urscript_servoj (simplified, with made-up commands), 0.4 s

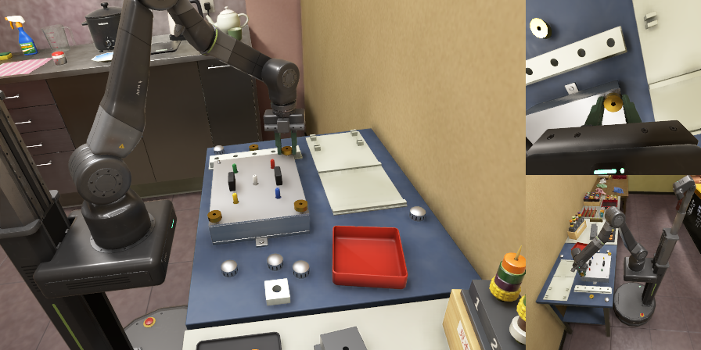R joints -30 38 87 0 54 132, 520 189 77, 0 0 -100, 98 -21 0, 32. Torso joints 501. Base. Camera 438 -750 608, 0 84 -54, 99 -7 -10
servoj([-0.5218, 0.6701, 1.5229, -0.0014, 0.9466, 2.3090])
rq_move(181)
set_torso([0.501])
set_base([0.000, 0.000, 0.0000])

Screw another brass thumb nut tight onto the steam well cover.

servoj([-0.5214, 0.6696, 1.5207, -0.0017, 0.9517, 2.9264])
rq_move(146)
